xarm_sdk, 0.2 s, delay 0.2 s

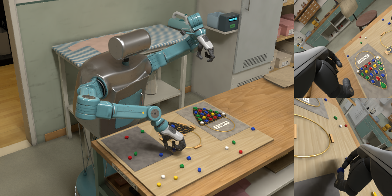R 586 -175 855, 0 0 -100, 90 44 0, 5, tips 18 32 107, 18 59 108, 6 44 64. L 450 291 1116, 0 0 -100, -98 19 -1, 21, tips 16 -22 107, 17 -72 108, 6 -44 74. Base. Camera 1322 -1333 1842, -54 70 -46, 79 62 1
right.set_servo_cartesian([585.9, -174.7, 855.0, 179.7, 0.0, 116.1])
right.set_gripper_position(43)
right.move_thumb(17.8, 32.0, 106.7)
right.move_index(18.1, 59.5, 108.3)
right.move_middle(6.4, 44.1, 63.9)
left.set_servo_cartesian([450.5, 291.5, 1115.7, -179.7, -0.2, -101.2])
left.set_gripper_position(187)
left.move_thumb(16.4, -21.7, 106.7)
left.move_index(16.7, -72.0, 107.5)
left.move_middle(6.1, -43.6, 74.0)
base.move(0.0, 0.0, 0.0)

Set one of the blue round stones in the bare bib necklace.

right.set_servo_cartesian([510.8, -113.4, 864.1, 179.7, 0.1, 99.6])
right.set_gripper_position(0)
right.move_thumb(17.2, 35.0, 104.4)
right.move_index(19.3, 52.2, 104.7)
right.move_middle(6.4, 44.9, 62.1)
left.set_servo_cartesian([450.9, 291.5, 1115.4, -179.7, -0.2, -101.2])
left.set_gripper_position(189)
left.move_thumb(16.4, -21.6, 106.7)
left.move_index(16.1, -71.7, 107.5)
left.move_middle(6.1, -43.5, 73.3)
base.move(0.1, 0.0, 0.0)
